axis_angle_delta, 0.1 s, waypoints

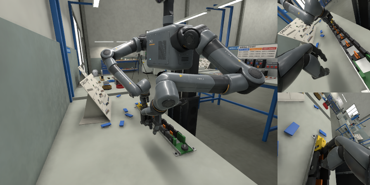R 173 -88 39, -19 1 -98, -43 -90 7, 8, tips 17 29 124, 25 62 125, 6 45 68, -13 41 61. L 348 254 86, 1 -4 -100, 0 100 -4, 12, tips 17 -26 123, 25 -66 125, 6 -44 75, -13 -40 67. Base. Camera 657 702 410, -47 -84 -27, -87 49 -3

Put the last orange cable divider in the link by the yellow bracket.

right position: 0.1 0.0 -0.1; rotation: -0.97 0.24 0.05 0.7; gripper: 0.0; thumb: 0.1 0.5 -0.1; index: -0.1 -0.6 -0.2; middle: 0.0 0.0 -0.1; ring: 0.0 0.0 0.0
left position: 0.0 0.1 0.0; rotation: 0.99 -0.10 -0.01 0.2; gripper: 1.2; thumb: 0.0 0.0 0.0; index: 0.0 0.0 0.0; middle: 0.0 0.0 0.0; ring: 0.0 0.1 -0.1
base: 0.0 0.0 0.0
